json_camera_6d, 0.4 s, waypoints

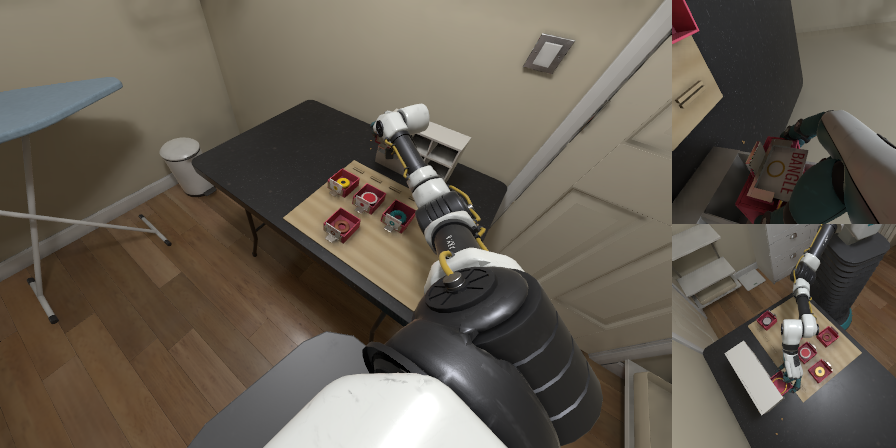R 188 -311 863, 37 5 93, -80 -50 34, 80, tips 15 2 126, 24 98 127, 7 96 126, -10 43 56, -22 42 51. Base. Head -40 49. Camera 1387, 5 -61 -79
{"arm": {"position": [0.188, -0.311, 0.863], "rotation": [-0.479, 0.865, 0.146, -0.798, -0.499, 0.338], "gripper": 0.080, "thumb": [0.015, 0.002, 0.126], "index": [0.024, 0.098, 0.127], "middle": [0.007, 0.096, 0.126], "ring": [-0.010, 0.043, 0.056], "little": [-0.022, 0.042, 0.051]}, "base": [0.000, 0.000, 0.000], "head": [-0.698, 0.854]}

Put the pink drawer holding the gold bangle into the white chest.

{"arm": {"position": [0.205, -0.328, 0.879], "rotation": [-0.479, 0.865, 0.150, -0.798, -0.500, 0.337], "gripper": 0.065, "thumb": [0.014, 0.020, 0.126], "index": [0.023, 0.091, 0.128], "middle": [0.007, 0.084, 0.125], "ring": [-0.010, 0.043, 0.055], "little": [-0.021, 0.041, 0.052]}, "base": [0.000, 0.000, 0.000], "head": [-0.698, 0.854]}
